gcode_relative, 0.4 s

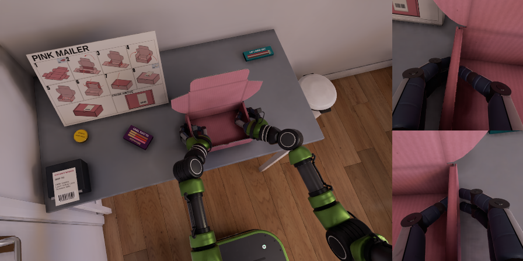R 706 -93 796, 81 2 -58, 2 -100 0, 5, tips 0 -14 144, 12 9 146, -12 9 144. L 703 131 794, 81 4 -58, 4 -100 -1, 5, tips 0 7 142, 12 -15 148, -12 -14 147. Base. Camera 348 259 1770, 32 -14 -94, -28 -96 5

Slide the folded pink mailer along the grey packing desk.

T1 G91 G1 X8.7 Y1.6 Z-0.1 A0.0 B0.0 C0.2 S0.0
T1 M100 (thumb) 0.0 -8.5 2.8
T1 M100 (index) 0.0 6.9 2.6
T1 M100 (middle) 0.0 2.7 0.9
T2 G91 G1 X6.9 Y1.8 Z-0.3 A0.0 B-0.2 C0.2 S0.3
T2 M100 (thumb) 0.0 7.3 3.1
T2 M100 (index) 0.0 -4.2 1.6
T2 M100 (middle) 0.0 -12.5 5.4
